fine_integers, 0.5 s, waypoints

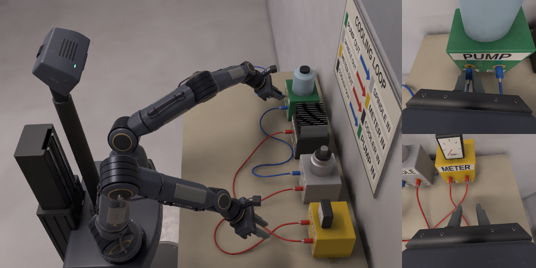R 526 -184 136, 64 1 -76, 2 -100 0, 32. L 663 520 58, 68 14 -72, 0 -98 -19, 14. Base. Camera 405 -969 1386, -4 69 -72, 100 -1 -6
52640,-18419,13568,-29432,-277,-10751,3233,66265,52001,5825,-27558,1015,-10797,1423,0,0,0

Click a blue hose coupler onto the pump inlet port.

52683,-18419,13532,-29428,-272,-10743,3233,67823,51931,5843,-27527,1024,-10860,19,10,3,-4
